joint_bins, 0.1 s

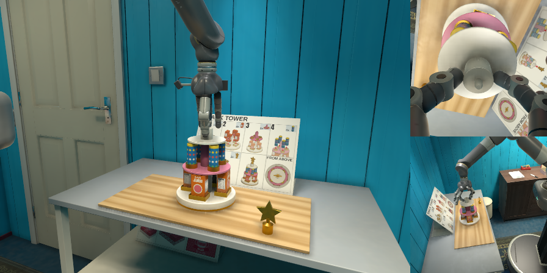R joints 9 44 13 84 -27 60 -41, 700 0 255, 3 2 -100, 85 52 3, 39, tips 0 -33 175, 30 94 176, 0 30 177, -30 95 176. Torso joints 857. Camera 38 -522 393, 77 61 -19, 62 -78 1

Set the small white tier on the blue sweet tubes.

129 124 128 127 127 134 125 45 128 135 126 128 138 122 128 117 125 128 138 122 128
